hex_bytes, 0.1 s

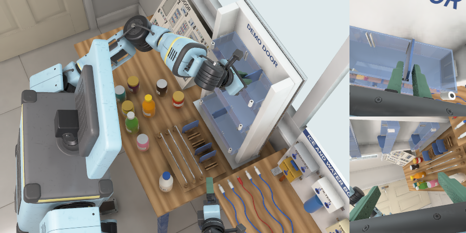R 163 1290 342, 3 46 89, 15 88 -46, 110. L 278 1154 698, 68 65 35, 46 0 -89, 18. Base. Camera 1712, 3 90 43, 100 -4 0

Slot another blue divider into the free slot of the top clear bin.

800800800800800800000800800800800800800D61800800800
